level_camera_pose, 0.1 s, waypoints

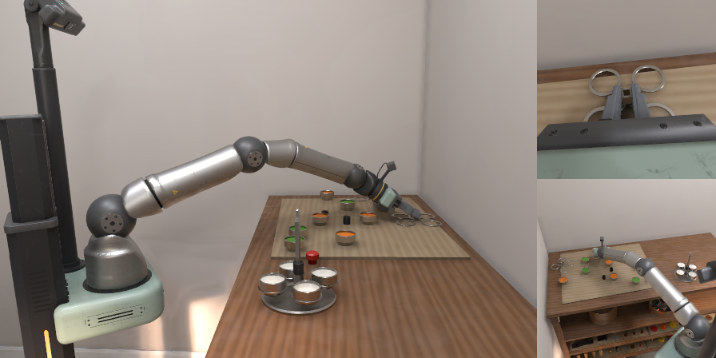R 443 375 1294, 84 53 -10, -11 0 -99, 15. Base. Camera 406, -1 19 98, 100 3 0
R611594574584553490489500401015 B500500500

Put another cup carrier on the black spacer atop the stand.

R609587572584553490489500401007
